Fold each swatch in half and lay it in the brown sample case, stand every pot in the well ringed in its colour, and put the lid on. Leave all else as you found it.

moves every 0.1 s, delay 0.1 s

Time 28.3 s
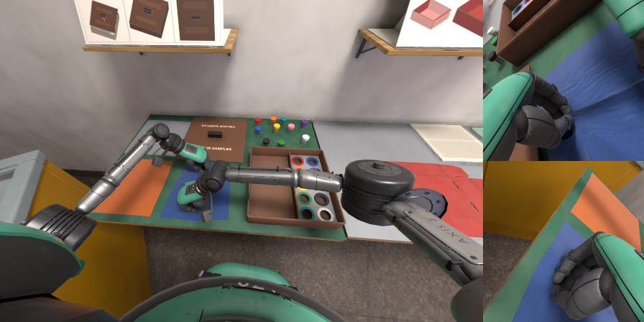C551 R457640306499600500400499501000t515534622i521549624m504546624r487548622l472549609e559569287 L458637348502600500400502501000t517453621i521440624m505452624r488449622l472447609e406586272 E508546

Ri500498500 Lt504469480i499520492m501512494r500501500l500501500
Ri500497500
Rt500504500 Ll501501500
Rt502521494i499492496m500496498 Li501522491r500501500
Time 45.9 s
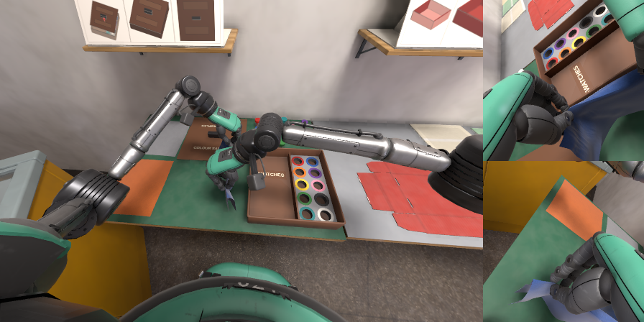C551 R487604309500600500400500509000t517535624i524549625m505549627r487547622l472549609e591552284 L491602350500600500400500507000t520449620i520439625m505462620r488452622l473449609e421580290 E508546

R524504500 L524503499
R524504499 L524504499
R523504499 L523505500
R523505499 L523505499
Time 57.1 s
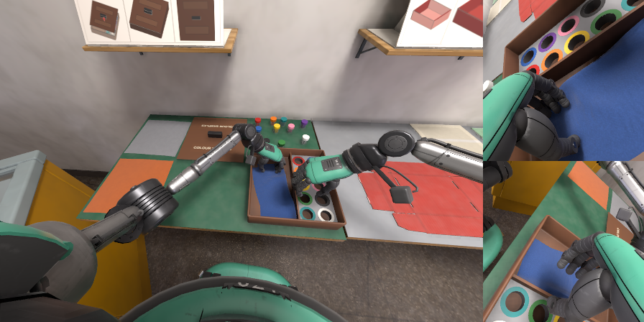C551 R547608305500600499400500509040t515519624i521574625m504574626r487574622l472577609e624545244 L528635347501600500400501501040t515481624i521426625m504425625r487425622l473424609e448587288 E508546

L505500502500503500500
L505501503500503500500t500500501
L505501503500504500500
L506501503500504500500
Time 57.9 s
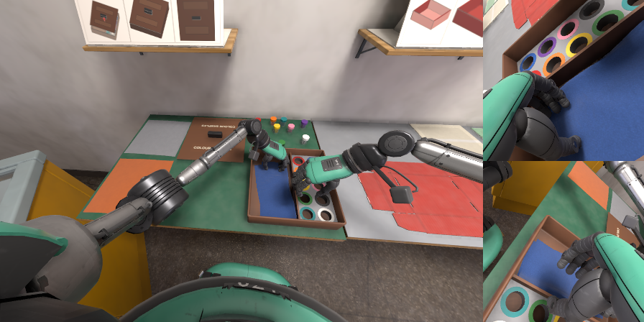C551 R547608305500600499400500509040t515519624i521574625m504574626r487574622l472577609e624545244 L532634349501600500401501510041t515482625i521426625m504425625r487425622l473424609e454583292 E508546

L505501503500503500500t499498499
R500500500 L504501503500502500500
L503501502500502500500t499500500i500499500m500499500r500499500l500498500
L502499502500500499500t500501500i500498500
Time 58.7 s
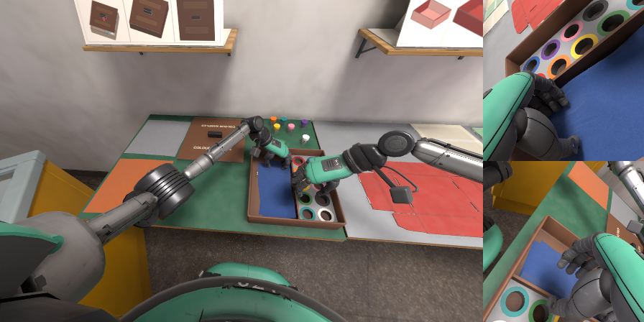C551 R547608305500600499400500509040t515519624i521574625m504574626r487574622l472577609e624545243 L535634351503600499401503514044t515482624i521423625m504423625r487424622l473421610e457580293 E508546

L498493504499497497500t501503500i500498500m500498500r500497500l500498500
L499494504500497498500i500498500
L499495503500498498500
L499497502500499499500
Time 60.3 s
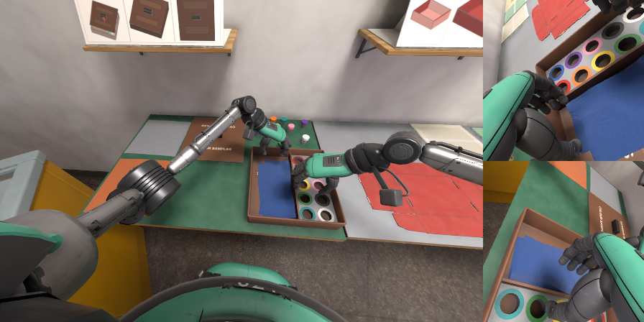C551 R547607308501600501407501536054t515513624i521581625m504581626r487582622l473584609e625544241 L528614353506600500400506508052t515487624i521420625m504420625r487419622l473417610e448580295 E508546

R500499507501513499500t500496500i500503500m500504500r500504500l500503500 L485491498500501501500
R500499508501513500500t500498500m500502500r500502500 L482492498500502501500i500499500m500499500r500499500
R499499508501514500500t500496500i500504500m500504500r500504500l500503500 L478493498500502501500
R499499509501514499500t500498500i500502500m500502500r501502500 L475492498500502501500t500501500i500499500m500499500l500499500
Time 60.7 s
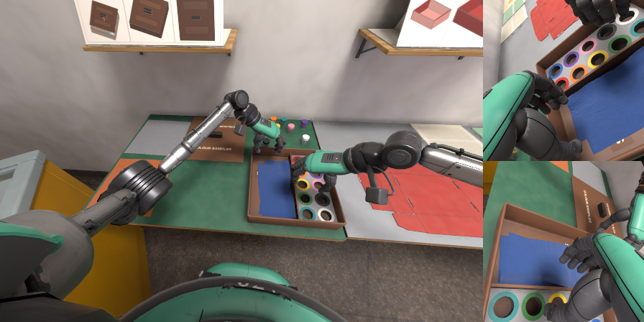C551 R547606311502600502414501551059t515510624i521584625m504584626r487585622l472587609e625544240 L522611352505600500401505510053t515487624i521420625m504419625r487419622l472417610e444580295 E508546

R499499510501515499500t500496500i500504500m500504500r501504500l500503499e498499506 L472493497500502501500
R498499511501515499500i500502500m500502500r500502500e498499508 L470493497500502501500i500499500m500499500r500499500
R496500512500515499500t500496500i500504500m500504500r500504500l500503499 L468495496500502502500
R493501513500515499500i500502500m500502500r500502500 L467494497t500501500
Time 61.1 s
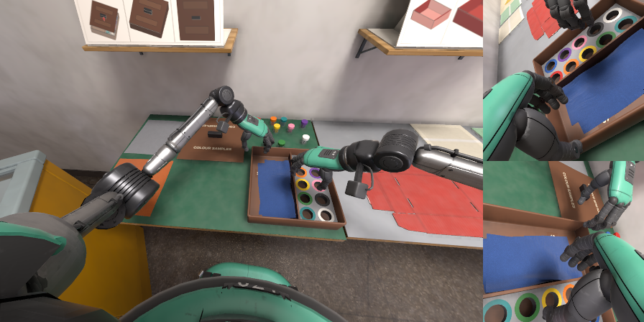C551 R547606315504600502426502568067t515506624i521588625m504588626r488589622l473588610e624543242 L511609351503600500401503512054t515488624i521419625m504418625r487418622l472416610e436581294 E508546

R491502515500515498500t500496500i500504500m500504500r500504500l500506498 L466495497500502501500
R488503516500515498500r500502500l500503499 L465496497499502501500
R486504517500516499500t500496500i500504500m500504500r500504500l500503499 L465497497499502501500
R485504518500516499500l500502499 L466497497499502501500i500499500m500499500r500499500l500499500
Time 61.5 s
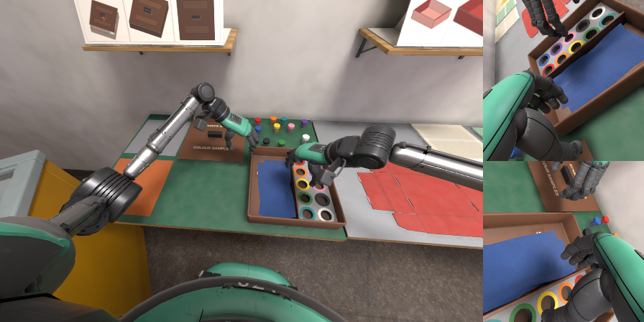C551 R543607322507600500442504582075t515502625i521592625m504592626r488592622l472594608e622546250 L497607350502600500401502515055t515488624i521418625m504418625r487418622l472416610e427581291 E508546

R485505518500515499500t500497500i500503500m500503500r500503500l500503499 L467498497500502501500
R485505518500514499500t500497500i500503500m500503500r500503500l500503499 L469498498500502502500t500501500
R485506518500514499500t500497500i500503500m500503500r500503500l500504498 L471499498500502501500
R486506517501514499500t500497500i500503500m500503500r500503500 L472499499500502501500i500499500
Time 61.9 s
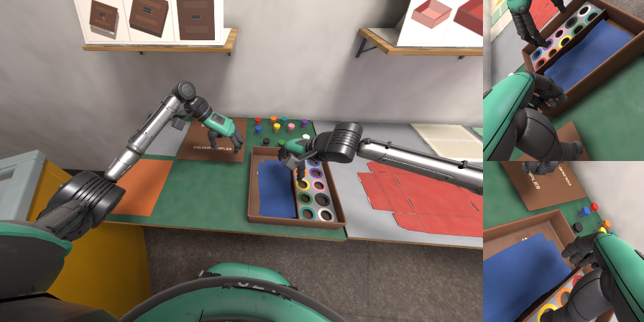C551 R537609329508600498461505592083t515498624i521596625m504596626r488596622l472596607e615551260 L483606349500600500402500518056t515489624i521418625m504417625r487417622l472414610e419580288 E508546

R487507516501513499500t500497500i500503500m500503500r500503500l500503498 L473500499500502500500
R489508516500512499500t500497500m500503500r500503500l499504498 L474500499499502500500m500499500r501499500
R490510515500511499500t500497500i500502500m501503500r500503500l499505498e481506518 L476500499499502500500
R491512514500510499500t500497500i500502500m501503500r500503500l499506497 L477500500500502501500r500499500
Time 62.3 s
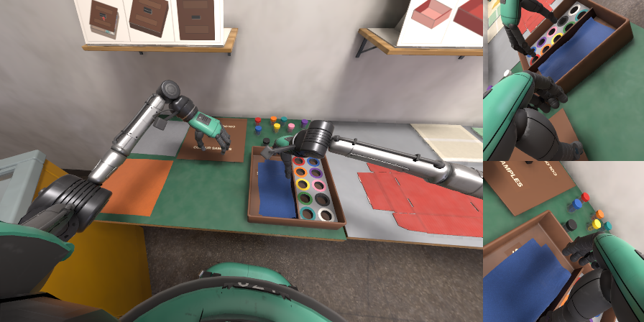C551 R532613336509600497479505598091t515494624i521600625m503599626r487600622l473596606e607555269 L472606349501600500402501521057t515489624i521417625m504417625r488417622l472414610e413579286 E508546

R492517512500509499500i500503500m500503500r500503500 L478500500500502501500
R494523511500508499500t500498500i500503500m500503500r500503499l500504498 L480500499500502500500t500501500i500499500l500499500
R494526510501507499500t500498499r500503499 L481499499
R494526510501506499500t500498499i500501499m500502499l499503498 L483499499500501500500m500499500r500499500
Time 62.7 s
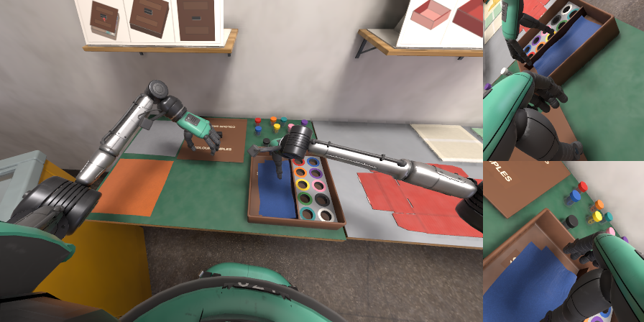C551 R529622342510599496492505600096t515490624i521603625m504603626r487604621l473602604e599561275 L463606348500600500403500523058t515490624i521416625m504417625r487416622l472414610e408578283 E508546

R495525509500505499500t500498500i500503499m500503500r500503500l499503499 L484499500t500501500
R496521508500505500500 L486500500500501500500
R498513505 L492500500
R499504502501501500500
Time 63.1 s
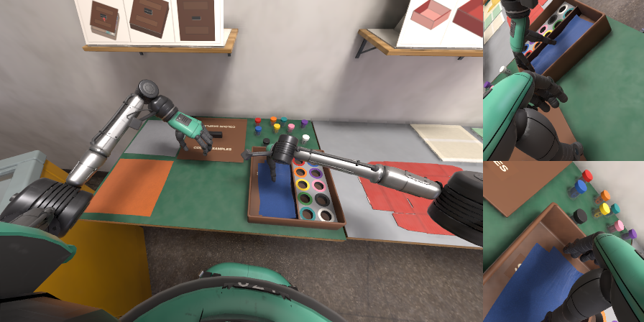C551 R527630344510599495499505600096t515489623i521605625m504606626r487607621l472604602e594564277 L458606348501600500403500525059t515490624i521416625m504416625r487415622l472413610e406577282 E508546

hold
hold
R500502500
R501505500
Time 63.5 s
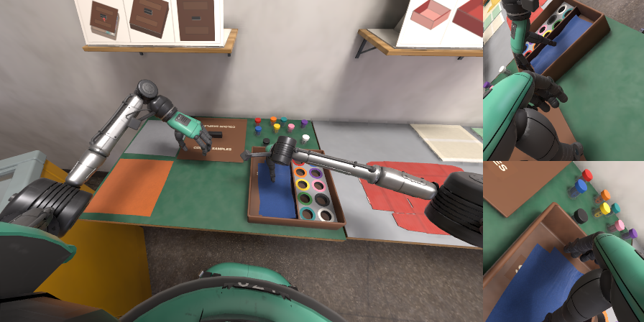C551 R527631345511599496499505600096t515488623i521605624m504606626r487607621l471605602e593565277 L457606349500600500403500525060t515490624i521416625m504416625r487415622l472413610e405577282 E508546

R501507500e499500502
R501508501
R500509501
R500508501
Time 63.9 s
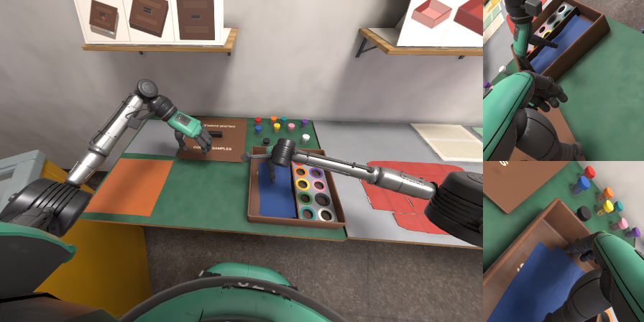C551 R527633345511599496499505600096t515488623i521605624m504606626r487607621l471605602e593565277 L457606348500600500403500525060t515490624i521416625m504416625r487415622l472413610e405577282 E508546

R500508500499500500500
R500506500
R499504500
R498501501
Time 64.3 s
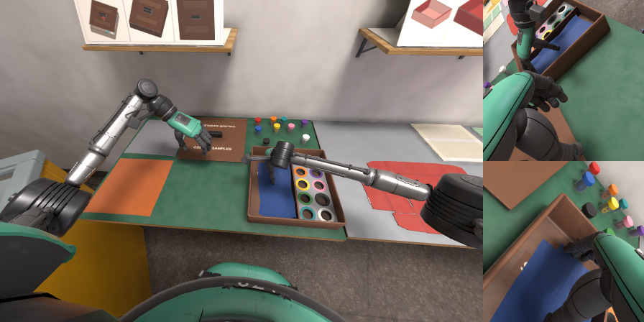C551 R527636345511599495499506600096t515488623i521605624m504606626r487607621l471605602e592566277 L457606348500600500403500524060t515490624i521416625m504416625r487415622l472413610e405577282 E508546

R496500500
R495499500
R495499500
R495499500
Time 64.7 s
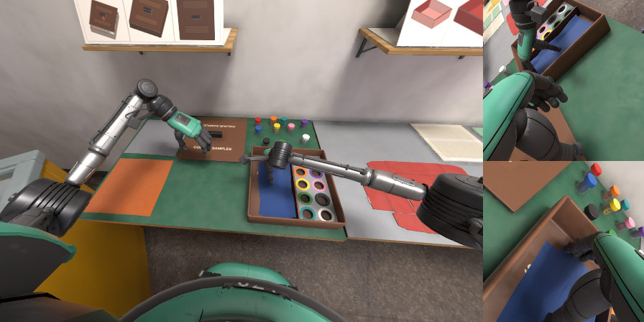C551 R526637345511599495499506600096t515488623i521605624m504606626r487607621l471605602e591567277 L457606348500600500403500524060t515490624i521416625m504416625r487415622l472413610e405577282 E508546

R494500499
R494500498
R494500498
R495499499
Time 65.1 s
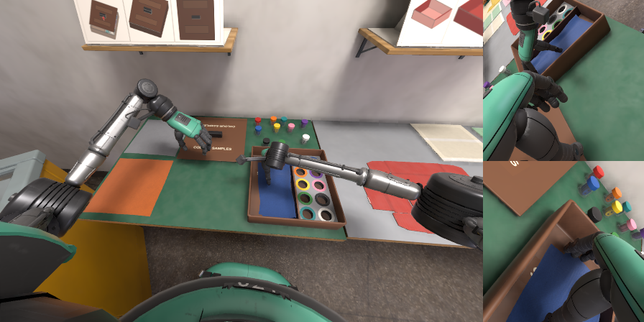C551 R523637345511599495499506600096t515488623i521605624m504606626r487607621l471605602e589567278 L457606348500600500403500524060t515490624i521416625m504416625r487415622l472413610e405577282 E508546

R495499499
R495499498
R495500497
R495500497
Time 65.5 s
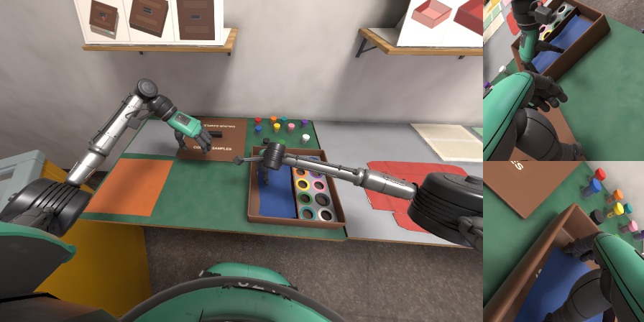C551 R521637344511599495499505600096t515488623i521605624m504606626r487607621l471605602e588568279 L457606348500600500403500524060t515490624i521416625m504416625r487415622l472413610e405577282 E508546

R496500498
R497499499
R499500499
hold
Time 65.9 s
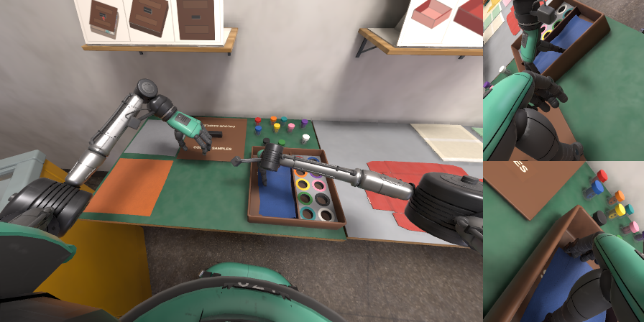C551 R520637344511599495499505600096t515488623i521605624m504606626r487607621l471605602e587568279 L457606348500600500403500524060t515490624i521416625m504416625r487415622l472413610e405577282 E508546

hold
R503499501
R505498502
R507498503
R508498503
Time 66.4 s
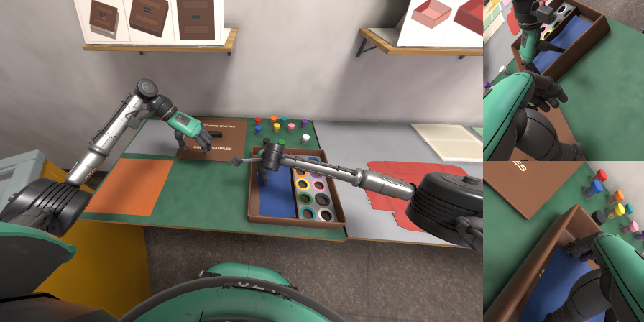C551 R521636344511599495499505600096t515488623i521605624m504606626r487607621l471605602e588568279 L457606348500600500403500524060t515490624i521416625m504416625r487415622l472413610e405577282 E508546

R509498503
R509498503
R508499502e505495499
R508500501
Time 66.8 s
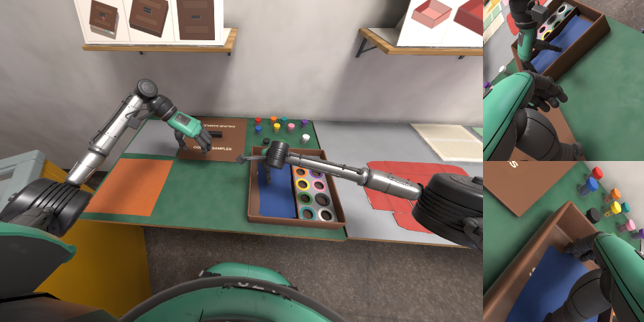C551 R524636345511599495499505600096t515488623i521605624m504606626r487607621l471605602e590567278 L457606348500600500403500524060t515490624i521416625m504416625r487415622l472413610e405577282 E508546

R506501500
R505503500
R504504500
R503504500
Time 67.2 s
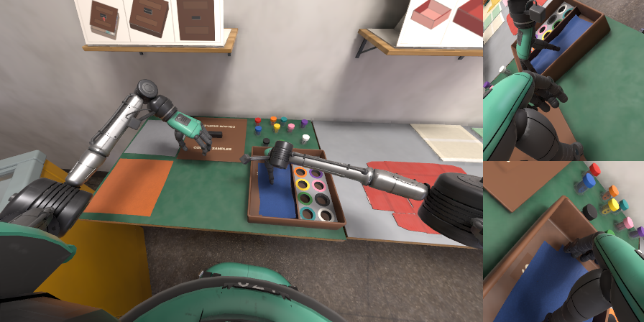C551 R527637346511599495499505600096t515488623i521605624m504606626r487607621l471605602e591566277 L457606349500600500403500524060t515490624i521416625m504416625r487415622l472413610e405577282 E508546

R501503499
R501502499
hold
hold
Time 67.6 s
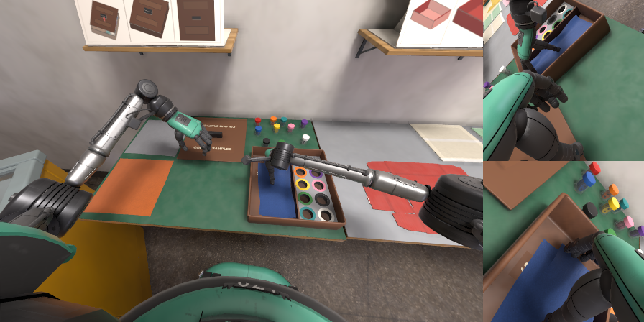C551 R527637346510599495499505600096t515488623i521605624m504607625r487607621l471605602e592567277 L457606349500600500403500524060t515490624i521416625m504416625r487415622l472413610e405577283 E508546

R500502500m500499500
R498502500
R497501500
R496501500
R495501500
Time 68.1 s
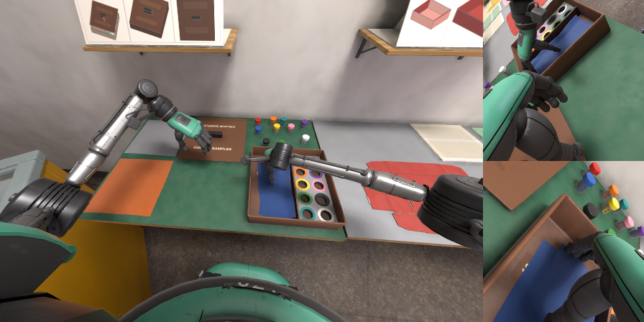C551 R527637346511599495499505600096t515488623i521605624m504606625r487607621l471605602e591567277 L457606349500600500403500524060t515490624i521416625m504416625r487415622l472413610e405577283 E508546

R494501499i500501500
R494501499
R494501499
R494501498
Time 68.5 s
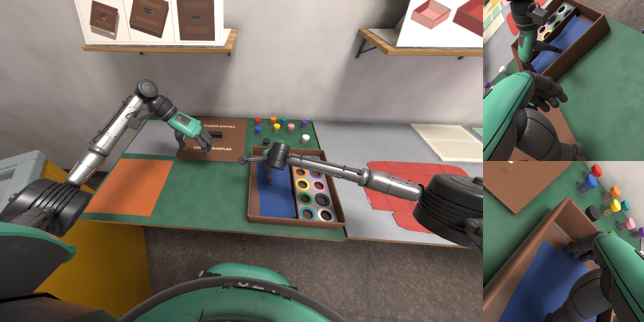C551 R525637346511599495499505600096t515488623i521606624m503607625r487607621l471605602e590567278 L457606349500600500403500525060t515490624i521416625m504416625r487415622l472413610e405577283 E508546

R494501498
R494501498
R494501497
R494501496m501499500
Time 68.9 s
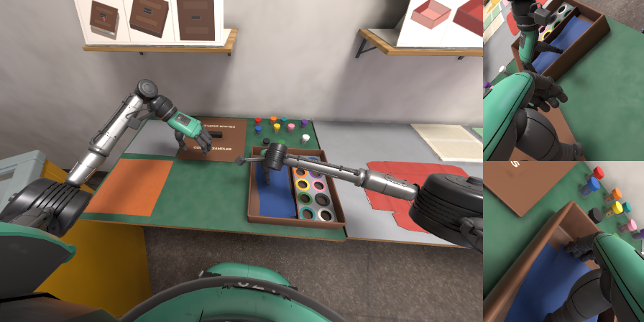C551 R523637345511599495499505600096t515488623i521606624m503607625r487607621l471605602e589568278 L457606349500600500403500524060t515490624i521416625m504416625r487415622l472413610e405577282 E508546

R495500496
R495500496
R496500497
R497500497m501499501
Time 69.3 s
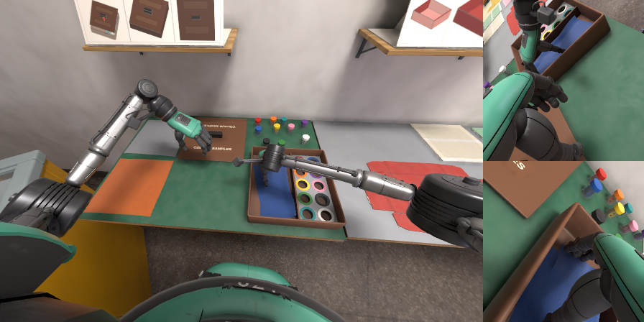C551 R521637344511599495499505600096t515488623i521606624m504607625r487607621l471605602e588568279 L457606348500600500403500524060t515490624i521416625m504416625r487415622l472413610e405577282 E508546

R498501497
hold
R499501499
Rm500498500
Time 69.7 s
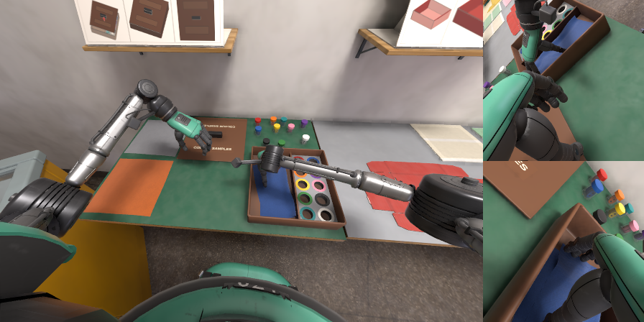C551 R520637343511599495499505600096t515488623i521606624m504607625r487607621l471605602e587569279 L457606349500600500403500524060t515490624i521416625m504416625r487415622l472413610e405577283 E508546

Rm500497500
hold
hold
hold
Rm500498501
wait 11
Rm500497501
hold
hold
hold
hold
hold
hold
hold
hold
R500501500
R499501499
R498501499m501498500
R497501499
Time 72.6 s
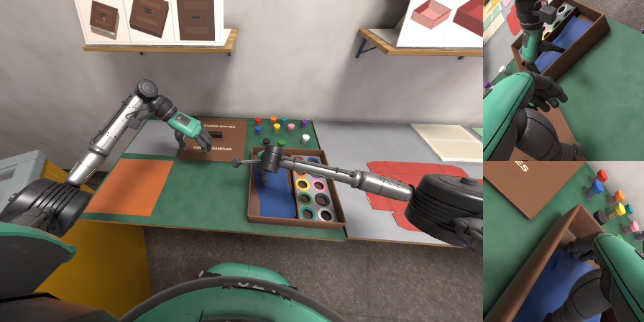C551 R520637343511599495499505600096t515488623i521606624m504606626r487607621l471605602e587569279 L457606349500600500403500524060t515490624i521416625m504416625r487415622l472413610e405577282 E508546

R496501499
R496501499
R495501499
R495501499
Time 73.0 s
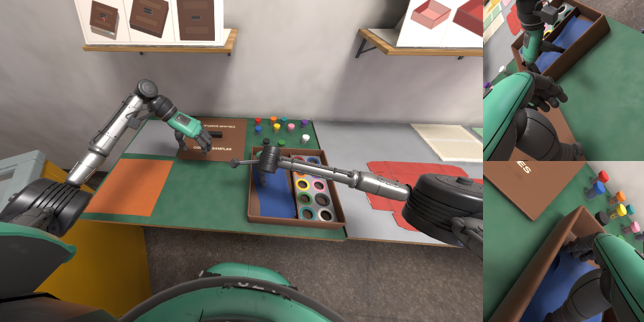C551 R518637343511599495499505600096t515488623i521606624m504605625r487607621l471605602e586569279 L457606349500600500403500524060t515490624i521416625m504416625r487415622l472413610e405577282 E508546

R495501499m501499501
R496501500m501500501
R497501500
R497501500m501500500
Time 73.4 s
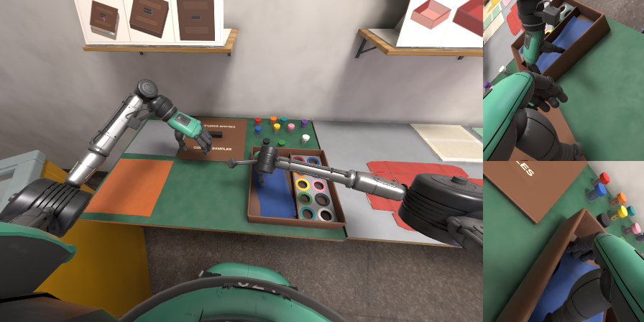C551 R517637343511599495499505600096t515488623i521606624m504605626r487607621l471605602e585569280 L457606349500600500403500524060t515490624i521416625m504416625r487415622l472413610e405577283 E508546

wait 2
Rm501500500
hold
R499500499
R500496499
R501491500e503494502
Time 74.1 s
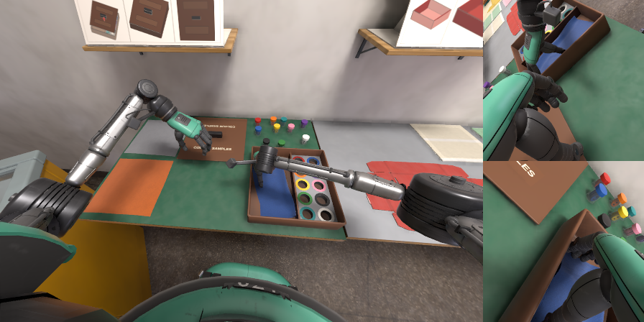C551 R516637343511599495499505600096t515488623i521606624m504606625r487607621l471605602e585569280 L457606349500600500403500524060t515490624i521416625m504416625r487415622l472413610e405577282 E508546

R502488500e504492503
R503488499
R505489498m499501500
R507489496
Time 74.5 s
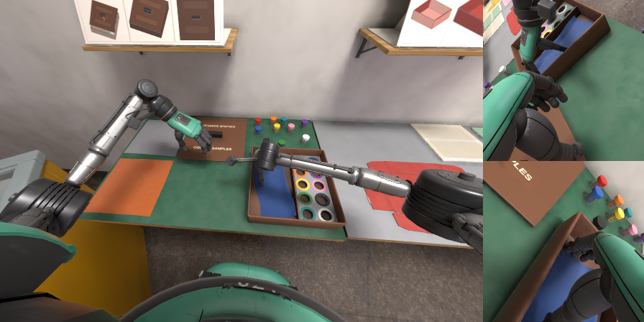C551 R517634342511599495499505600096t515488623i521606624m505606625r487607621l471605602e586567280 L457606348500600500403500524060t515490624i521416625m504416625r487415622l472413610e405577282 E508546

R509491493
R511491491
R513492489
R515494487
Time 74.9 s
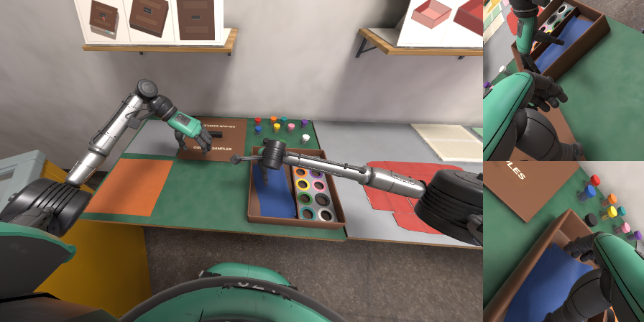C551 R520630340510599495499505600096t515488623i521606624m504607625r487607621l471605602e591566278 L457606348500600500403500524060t515490624i521416625m504416625r487415622l472413610e405577282 E508546

R516496486
R516497486
R514498487
R512499489
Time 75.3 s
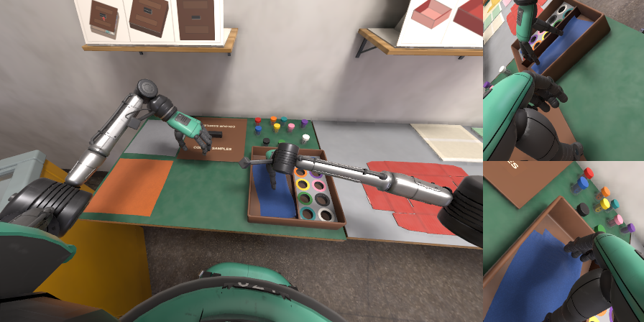C551 R527628335510599495499505600096t515488623i521606624m504607625r487607621l471605602e598564274 L457606348500600500403500524060t515490624i521416625m504416625r487415622l472413610e405577282 E508546

R507500493
hold
hold
hold
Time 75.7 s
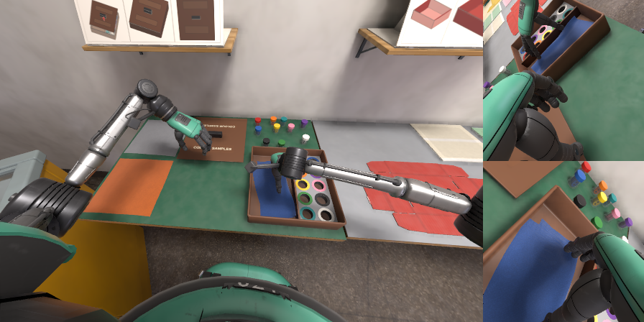C551 R530627331510599495499505600096t515488623i521606624m504607625r487607621l471605602e601564271 L457606348500600500403500524060t515490624i521416625m504416625r487415622l472413610e405577282 E508546

R497501503
R494504505
R492507507e491501507
R492509507
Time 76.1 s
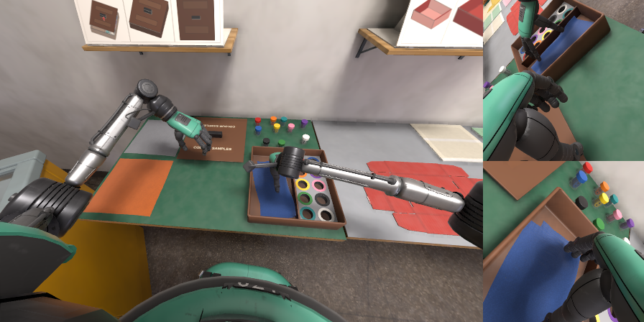C551 R528629333511599494499506600096t515488623i521606624m504607625r487607621l471605602e599565273 L457606348500600500403500524060t515490624i521416625m504416625r487415622l472413610e405577282 E508546

R492510506
R493512504
R496512503
R499511502
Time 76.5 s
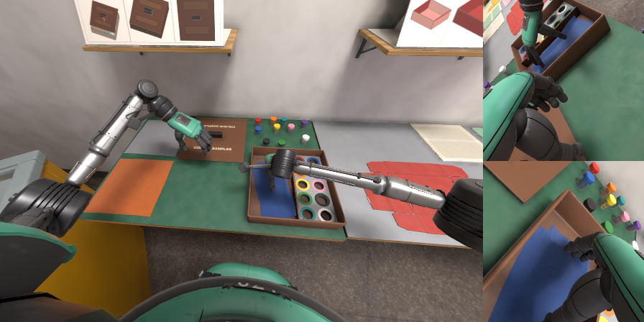C551 R526633335511599494499506600096t515488623i521606624m504607625r487607621l471605602e596566274 L457606349500600500403500524060t515490624i521416625m504416625r487415622l472413610e405577282 E508546

R500511500
R500509500
R501506500500501500500
R502502501
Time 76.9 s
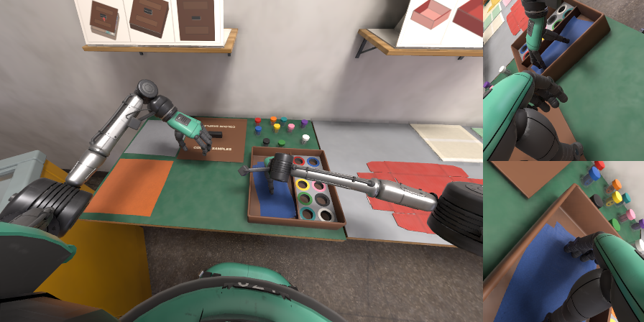C551 R525637336511599495499505600096t515488623i521606624m504607625r487607621l471605602e594568274 L457606349500600500403500525060t515490624i521416625m504416625r487415622l472413610e405577282 E508546

R503501501500502500500
R504501501500502500500m500499500
R504501502500503500500i500499500
R504501502499503500500
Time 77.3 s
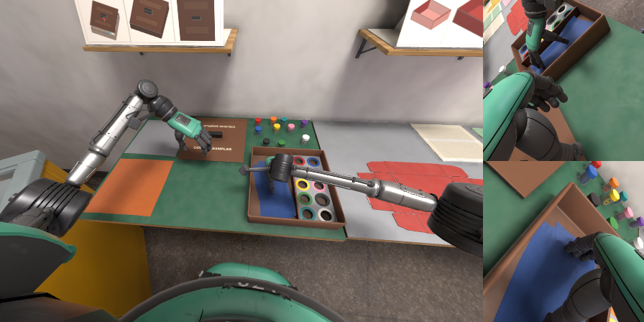C551 R526637336510599495501505600096t515488623i521606624m504607625r487607621l471605602e595568274 L457606349500600500403500524060t515490624i521416625m504416625r487415622l472413610e405577282 E508546

R504501502499503500500
R505501502499503500500
R505501502
R505501501499502500500m501500501
